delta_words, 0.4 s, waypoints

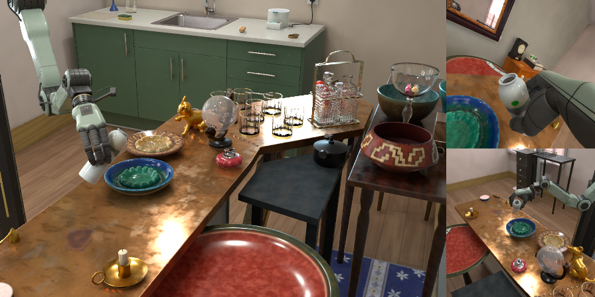R -342 665 1351, 21 95 -23, 27 -28 -92, 49, tips 19 23 149, 27 89 150, 6 92 149, -16 87 146. Camera 806, 1 43 90, 100 -1 0

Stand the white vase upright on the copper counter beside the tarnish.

R left 15 up 4 near 42 tipaway 10 cw 9 tipright 22 close 14t501537489i499477495m500491498r501493499
